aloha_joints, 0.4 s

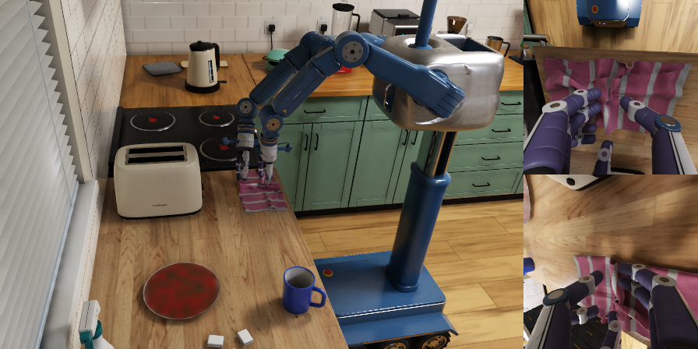R joints 105 -19 56 55 -42 69, 678 73 51, 13 55 -83, 4 -84 -55, 20, tips 0 -19 146, 12 18 147, -12 18 147. L joints 121 -16 80 19 -39 -91, 602 94 53, 0 -7 -100, 0 100 -7, 25, tips 0 22 145, 12 -21 147, -12 -20 147. Torso joints 840. Camera 908 1398 931, -18 -82 -54, -98 19 5
[2.105, -0.285, 1.399, 0.334, -0.675, -1.586, 0.20, 0.000, 0.022, 0.145, 0.012, -0.021, 0.147, -0.012, -0.020, 0.147, 1.838, -0.327, 0.969, 0.956, -0.726, 1.201, 0.16, 0.000, -0.019, 0.146, 0.012, 0.018, 0.147, -0.012, 0.018, 0.147, 0.840]

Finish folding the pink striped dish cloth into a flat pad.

[2.111, -0.300, 1.408, 0.361, -0.669, -1.593, 0.20, 0.000, 0.022, 0.145, 0.012, -0.021, 0.147, -0.012, -0.020, 0.146, 1.839, -0.335, 0.969, 0.956, -0.715, 1.205, 0.17, 0.000, -0.020, 0.146, 0.012, 0.018, 0.147, -0.012, 0.019, 0.147, 0.840]
